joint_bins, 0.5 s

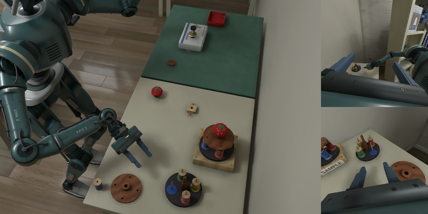R joints 48 51 -65 108 7 -78 -97, 570 -309 930, 77 -35 -54, -42 -91 0, 50. L joints 58 42 -6 107 -57 76 -33, 404 158 1335, 10 -99 -7, -97 -8 -23, 110. Torso joints 415. Base. Camera 800 -884 1947, -18 63 -76, 96 27 0

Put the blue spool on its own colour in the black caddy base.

88 210 127 197 118 163 157 117 128 128 128 128 128 128 128 255 128 128 128 128
